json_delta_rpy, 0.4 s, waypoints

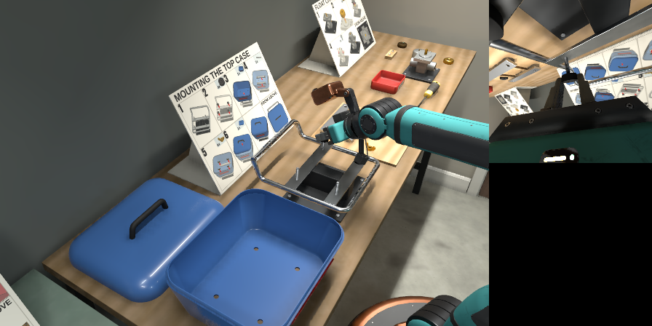R 497 -207 110, 70 -33 -63, 43 90 0, 27. Camera 164 787 786, 41 -69 -60, -86 -51 0

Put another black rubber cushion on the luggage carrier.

{"arm": {"position": {"x": 0.0, "y": -0.4, "z": -7.6}, "grip": 0.16}}
